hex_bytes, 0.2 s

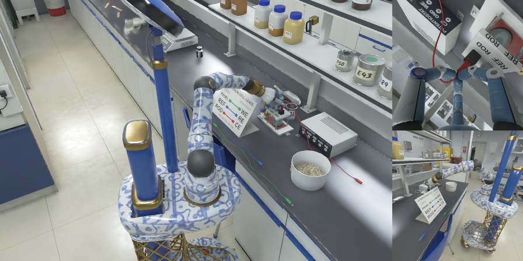R 410 1039 1493, 80 60 7, -32 31 90, 6, tips 0 -12 132, 9 5 130, -9 6 132. Base. Camera 2022, -3 62 78, 100 5 0

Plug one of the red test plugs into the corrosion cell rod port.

8097FA803800800800D528007E180180F8088017E680F7FD800800800
